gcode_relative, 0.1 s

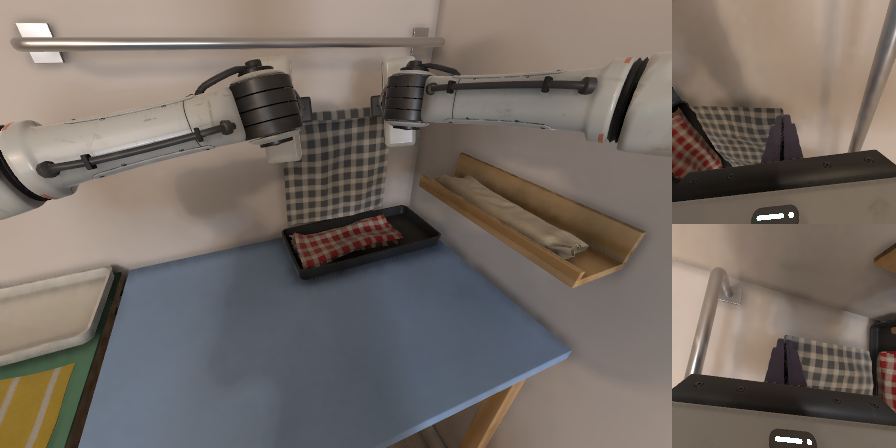R 810 -110 304, 97 -7 -22, -23 -9 -97, 3. L 722 90 308, 97 8 -23, 22 9 97, 2. Base. Head 0 32. Camera 160 0 427, 85 0 -53, 0 -100 0

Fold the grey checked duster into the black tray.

T1 G91 G1 X-0.5 Y-0.1 Z-2.9 A-0.2 B0.3 C0.0 S1.5
T2 G91 G1 X-0.6 Y-0.2 Z-2.6 A0.0 B0.0 C0.0 S0.0
